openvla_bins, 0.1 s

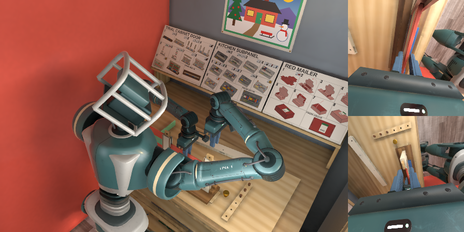R 167 108 1167, -2 80 60, -64 46 -62, 18. L 62 182 1351, -2 80 60, -62 47 -63, 18. Base. Camera 1154, 3 -80 -61

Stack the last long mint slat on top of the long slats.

128 128 128 128 128 128 41 128 121 125 128 128 128 60 128 128 128
